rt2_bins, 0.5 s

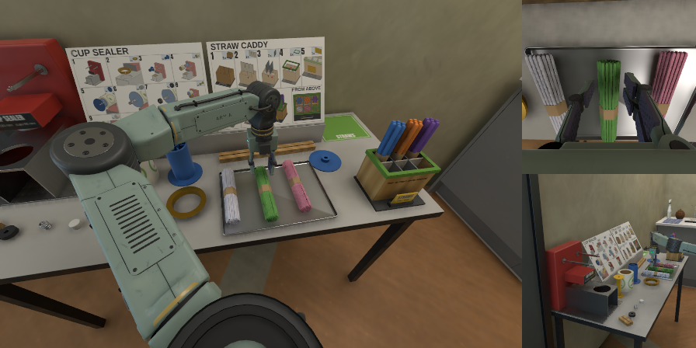R 729 -104 61, 1 0 -100, 0 -100 0, 49. Base. Camera 236 -14 550, 69 -12 -72, -17 -98 0

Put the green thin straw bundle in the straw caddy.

0 128 128 110 128 128 128 152 128 128 128
